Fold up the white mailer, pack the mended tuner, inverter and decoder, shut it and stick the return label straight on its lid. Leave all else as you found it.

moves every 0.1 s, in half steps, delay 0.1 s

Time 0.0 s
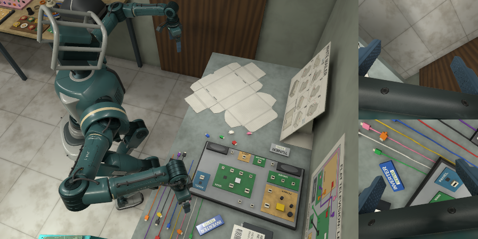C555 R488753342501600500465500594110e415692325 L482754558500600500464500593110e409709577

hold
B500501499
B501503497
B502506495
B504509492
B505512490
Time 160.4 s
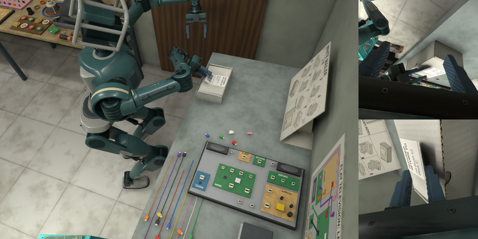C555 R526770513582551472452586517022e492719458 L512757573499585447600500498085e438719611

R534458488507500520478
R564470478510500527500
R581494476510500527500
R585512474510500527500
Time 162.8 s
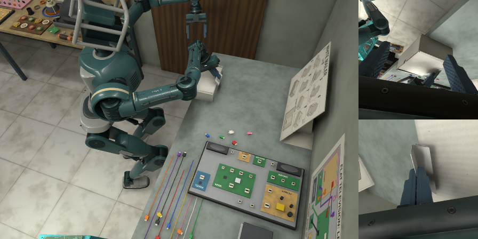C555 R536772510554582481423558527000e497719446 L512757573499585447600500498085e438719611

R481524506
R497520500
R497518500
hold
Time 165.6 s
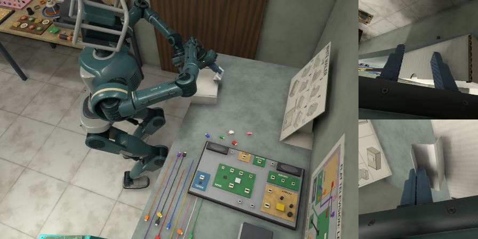C555 R540762508567571477433570523000e496714447 L497784522528573438592498539038e433728612

L500502500500500500496
R500502500
L500500500500500500496
hold
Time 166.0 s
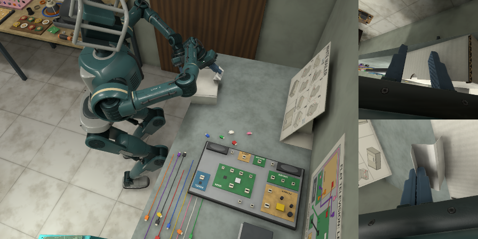C555 R540763508567571477433570523000e496714447 L497784522527573438592498539030e433728612

L500500500500500500496
hold
L500500500500500500496
hold
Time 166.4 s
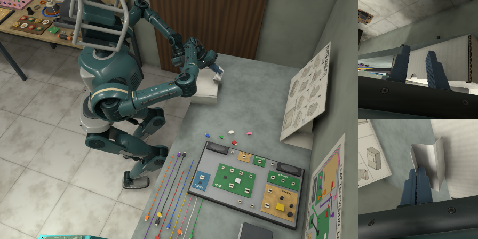C555 R540763508567571477433570523000e496714447 L497784522527573438592498539022e433728612

L500500500500500500496
hold
L500502500500500500496
hold
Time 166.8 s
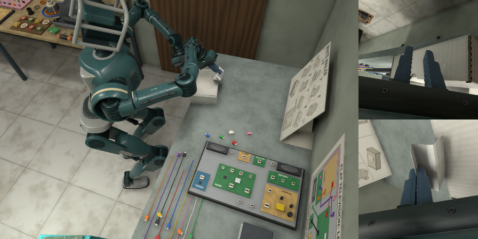C555 R540763508567571477433570523000e496714447 L497784522527573438592498539014e433728612

L500500500500500500496
hold
L500500500500500500497
hold
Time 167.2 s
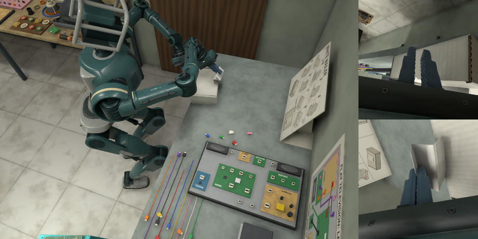C555 R540763508567571477433570523000e496714447 L497784522527573438592498539004e433728612

R500496500 L500500500500500500495
R503478500
R507460498 L503500500
R510452497 L510500497
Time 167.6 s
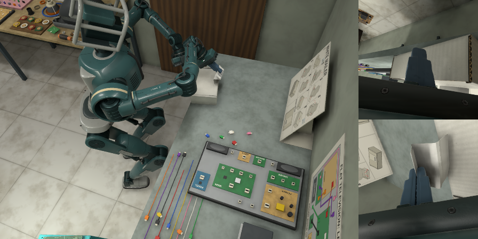C555 R541758508567571477433570523000e496712446 L498784522527573438592498539000e434728612

R510454497 L518500493
R510452497e497466498 L523500490
R508458496e497468498 L524500491
R505472496e498482499 L531500488
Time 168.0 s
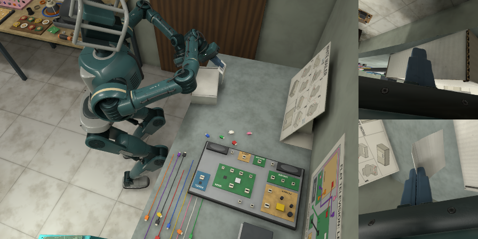C555 R543748507567571477433570523000e496706446 L503784520527573438592498539000e438729610

Re500496500 L537500488
L541500486
L541500486
L539500484
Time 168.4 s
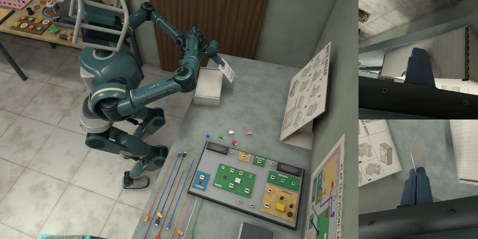C555 R543747507567571477433570523000e496705445 L510784517527573438592498539000e445731606

L539500484
L538500486
L533500490
L518498493
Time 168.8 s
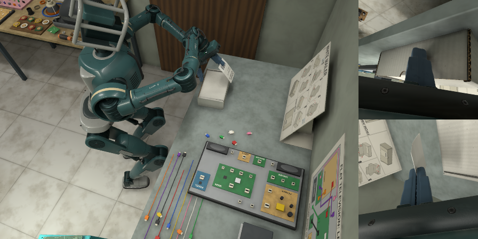C555 R543747507567571477433570523000e496705445 L518784514527574438592498539000e451732602

hold
L500500500
hold
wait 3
L500502503
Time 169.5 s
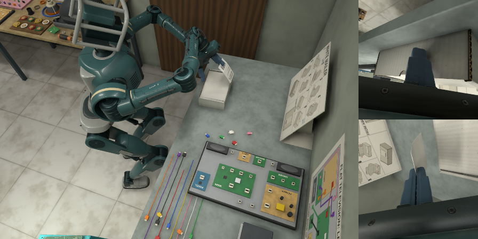C555 R543747507567571477433570523000e496705445 L519784514528573438592498539000e452732602

hold
hold
L499496504
L494478528502506501500
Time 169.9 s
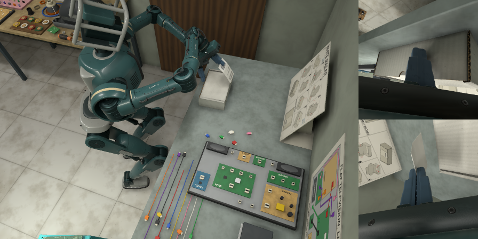C555 R543747507567571477433570523000e496705445 L519784515527573438592498539000e451732602

L493458552504514501500
L506448562507524500500
R498500499500500497500 L524448558509532502540
R484506488497498490500 L543450545509538502500
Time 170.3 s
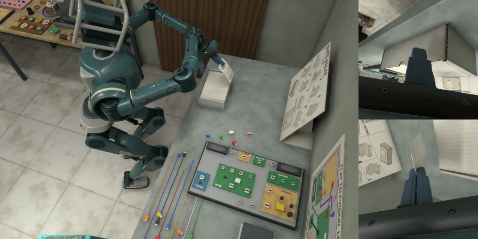C555 R543747507567570477433571523000e496705445 L520774527517577438597497524000e449728605

R468512476493498482500 L560456533509538502500e566480459
R459520472493498480500 L572466514510538503500e583476440
R459524474494500478500 L577478498510538503500
R465530484492500477500e498502509 L570500477510538503500
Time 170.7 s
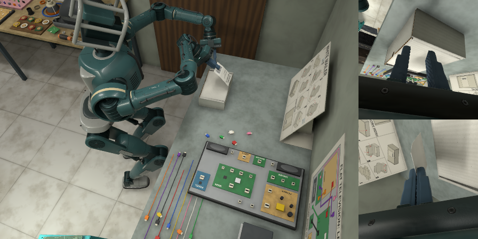C555 R535751502577559475444581519000e497706442 L535767531499581441600498495034e466724592

R472532491493498480500e494494521 L558522466510536500500
R482522497495498486500e494492518 L536540472510532500500
R494508498498500496500 L515548486510526500500
L505536496506514499500
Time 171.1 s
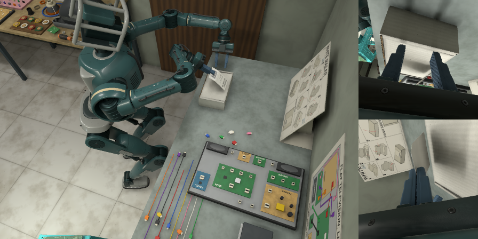C555 R531756501583550474453587515000e496705444 L543773526484584449596500471040e479725574

L501520498
L500516500
L500518500
L502518501
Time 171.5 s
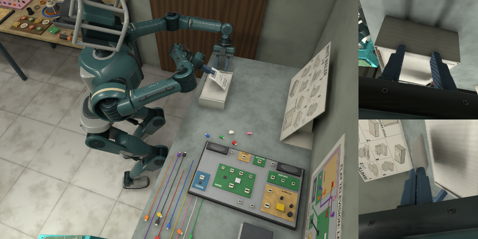C555 R531755501583550474453587515000e496705444 L543776525484584449595500469040e479726573

R502502501
hold
hold
L502518501503500500500
hold
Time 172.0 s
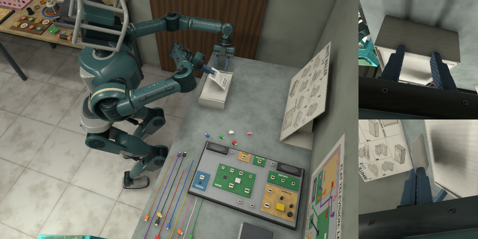C555 R531755501583550474453587515000e496705445 L543776525483584449595500469040e479727572

R503502500
R504502501
hold
hold
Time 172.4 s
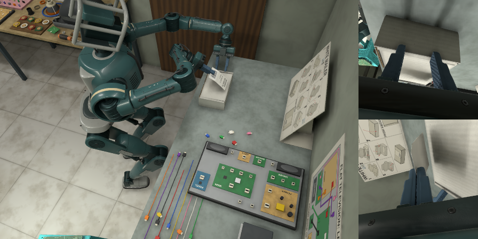C555 R531755501583550474453587515000e496705445 L543776525483584449595500469040e479727572

hold
R504520501500498500500
R505540504500496500500
R495550506
R482548507
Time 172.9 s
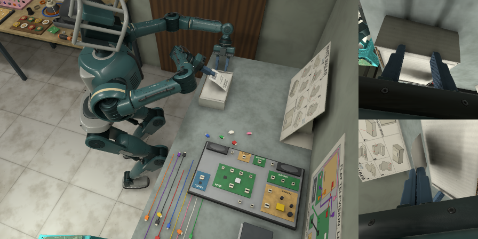C555 R532761501583550475452587515000e496709446 L543776525483584449595500469040e479727572

R480546507
R484544505
R490538503
R496530502
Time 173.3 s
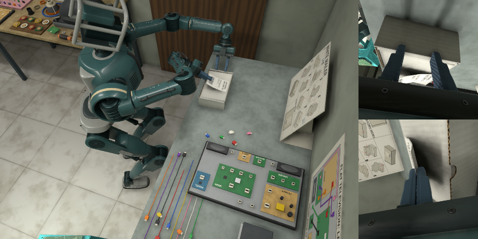C555 R527770503583550475453587514000e496715448 L543776525483584449595500469040e479727572

R499518502
R502506501499498502522
R504496501
R508488499
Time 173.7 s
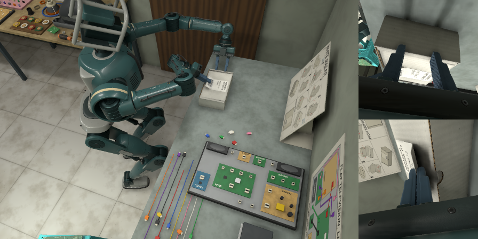C555 R527772503583550475452587514010e496716448 L543776525483584449595500469040e479727572

R506490499502500501500
hold
hold
hold
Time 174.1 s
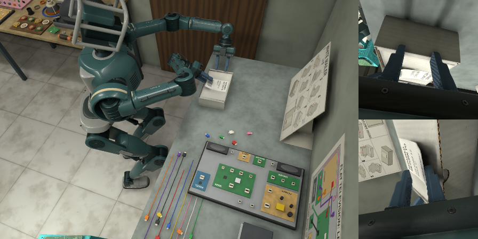C555 R528771503583550476452586514022e496715448 L543776525483584449595500469040e479727572

hold
R493502502e498496506
R486502505e496494512
R488500506e496496512
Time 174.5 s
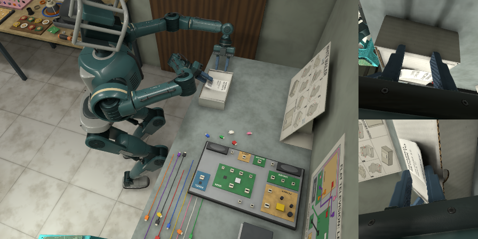C555 R527771503583550476452586514022e496714449 L543776525483584449595500469040e480726572

Re498498506
R500502500500500500500
hold
R499502502
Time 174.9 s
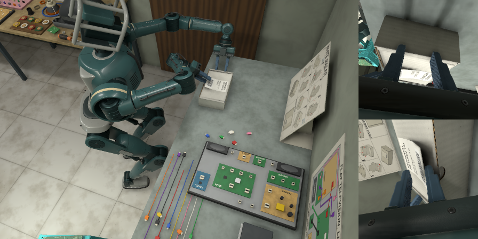C555 R526771503583550476452587514022e496714449 L543776525483584449595500469040e480726572

R482498507
R466492512500500503500
R476472509504500515500
R497454500506502525500e506466475
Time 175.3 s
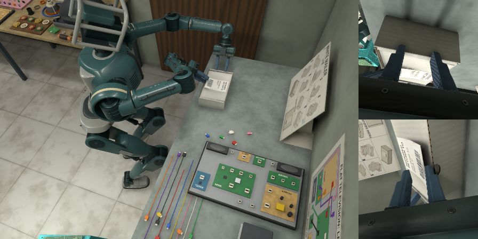C555 R521770505582552476450586514022e495713450 L543776525483584449595500469040e480726572

R507464498506502519500e505466476
hold
hold
hold
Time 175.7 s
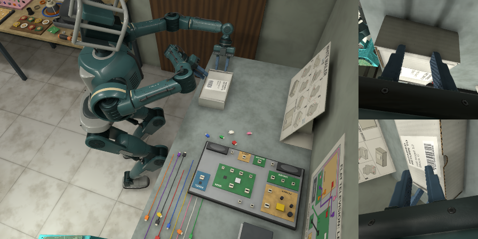C555 R521763505576561477442579518022e496709447 L543776525483584449595500469040e480726572

R542506487504500511478
R582510474506502522500
R601514466508502526500
R593518470508500526500
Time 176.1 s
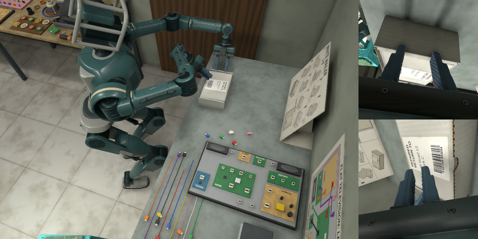C555 R532765501569569478434573520003e498710438 L543776525483584449595500469040e480726572

R576530475508500526500
R559542482508502526500
R532542491e501516496
R512534497502500504500e500508500
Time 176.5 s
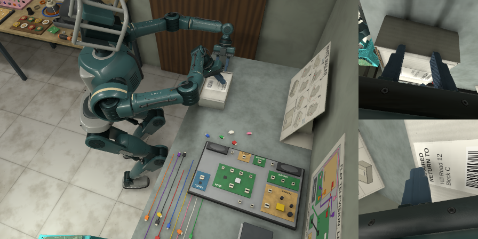C555 R547771496555582482422558525000e499714434 L543776525483584449595500469040e480727572

R502518501e500506500
hold
R502496501
R495488504
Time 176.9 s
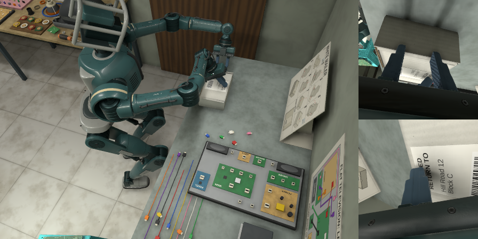C555 R547774496555582483422558525000e499715434 L543776525483584449595500469040e480727572

R463488512
R434498521
R450514517
R482524507
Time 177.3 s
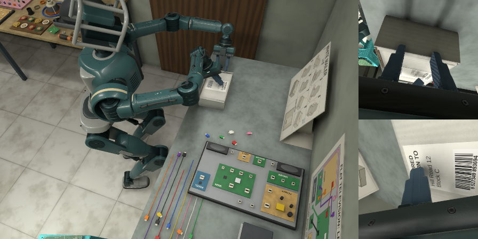C555 R538772499555582483422558525000e499714435 L543776525483584449595500469040e480727572

R500518500
hold
R502496501
R496488502
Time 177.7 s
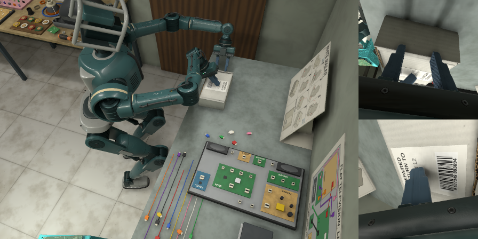C555 R537774499555581483422558525000e499715435 L543776525483584449595500469040e480727572

R467488510
R441498518
R454514515
R482524507e498504509
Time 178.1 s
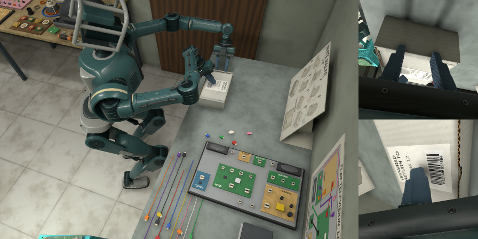C555 R529773502555582483422558525000e499715437 L543776525483584449595500469040e480727572

R499518502
R502508501
hold
hold
R496464495 L501478518
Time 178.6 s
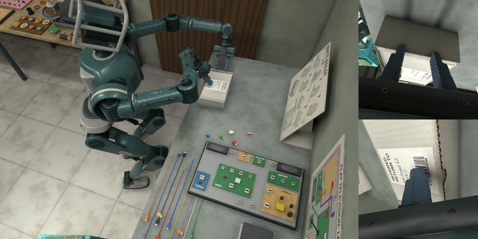C555 R528774502556581482423558525000e498715438 L543776525483584449595500469040e480727572

R488426483500500503540 L500440537
R468422456500500500540 L495416556e487456530
R446448432500500500540 L487424570e480458537
R437474420500500500540 L483438580e474468541
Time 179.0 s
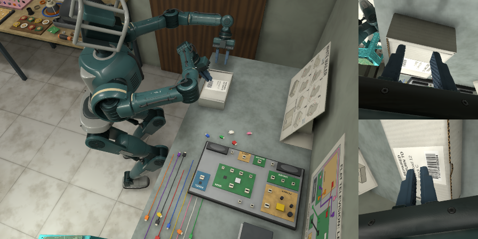C555 R523762495555582483422558525017e499706429 L542763534484585450595500469040e477719578

R434486415499500502538e494466428 L479448577e478476539
R431488413e488454433 L485466549
R429490411499502502500e482444434
R431492413e481458436
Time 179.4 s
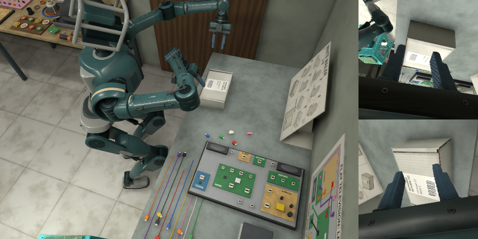C555 R509758478555582484422558524053e497698414 L539754547484585450595500470040e474716583

R435492416e477462440
R459496449e485476464
R484500481
L502502501
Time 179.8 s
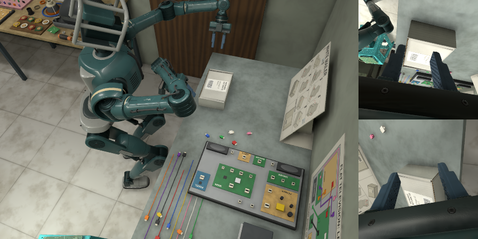C555 R498756464555582483422558525060e493693406 L539754547484585450595500469040e474716583

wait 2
L500500500
hold
R497500500
hold
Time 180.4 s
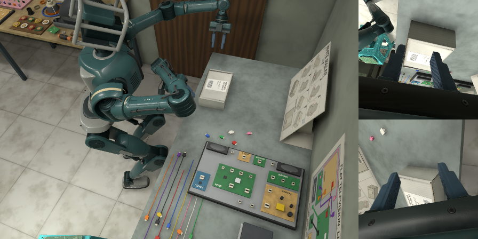C555 R498757464555582483422557525060e493693406 L539754547484585450595500469040e474716583

hold
hold
hold
hold
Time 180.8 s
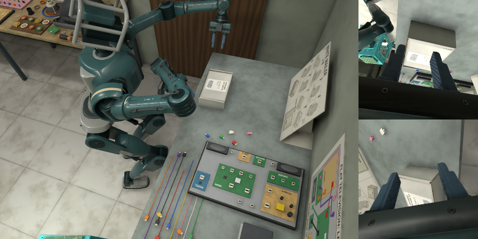C555 R498757464555582483422557525060e493693406 L539754547484585450595500469040e474716583

hold
hold
hold
hold
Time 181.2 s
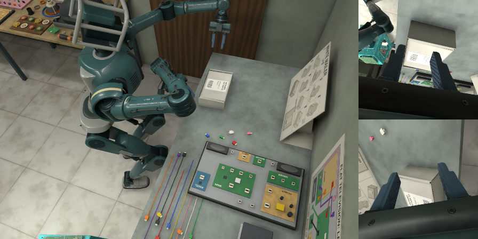C555 R498757464555582483422557525060e493693406 L539754547484585450595500469040e474716583

done
